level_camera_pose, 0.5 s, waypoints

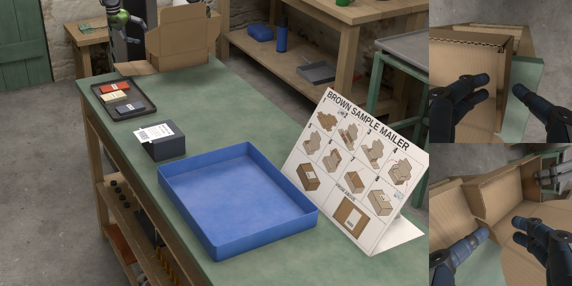R -308 893 2216, 71 69 9, 67 -72 18, 30, tips 0 -24 146, 12 23 147, -12 23 147. L -73 955 2323, -11 95 -28, 90 21 39, 30, tips 0 24 146, 12 -23 146, -12 -23 147. Base. Camera 1878, 0 54 84, 100 0 0
R423723804571569509567428518030t500500500i500500500m500500500 L482739831489595472590521539030t500500500i500500500m500500500 B500500500

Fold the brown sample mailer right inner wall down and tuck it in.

L482728829491599486589514542030i500499500
